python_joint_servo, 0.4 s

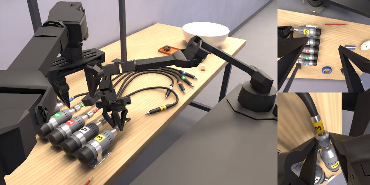R joints 48 60 37 29 92 -46, 364 12 48, -44 23 -87, -90 -9 44, 24. L joints 51 4 80 -2 98 50, 303 186 284, 1 4 -100, 0 100 4, 66. Camera -145 470 613, 57 -63 -53, -75 -66 0
right.servo_j([0.835, 1.045, 0.641, 0.504, 1.599, -0.795])
right.gripper.move(0.024)
left.servo_j([0.882, 0.071, 1.391, -0.034, 1.705, 0.877])
left.gripper.move(0.066)

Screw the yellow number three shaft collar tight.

right.servo_j([0.833, 1.040, 0.659, 0.500, 1.584, -0.801])
right.gripper.move(0.036)
